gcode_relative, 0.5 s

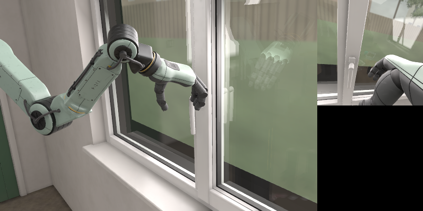R 524 -501 1291, 29 30 -91, 88 -45 14, 69, tips 20 12 148, 27 100 150, 5 101 150, -16 98 145. Camera 6 -1145 1524, 55 79 -28, 81 -58 -6

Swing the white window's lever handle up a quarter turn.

G91 G1 X13.9 Y15.4 Z-47.8 A12.7 B-6.0 C-15.4 S53.4
M100 (thumb) 0.0 -2.6 -0.2
M100 (index) -0.1 -0.4 -1.0
M100 (middle) 0.0 -3.7 0.1
M100 (ring) 0.0 -0.1 0.0
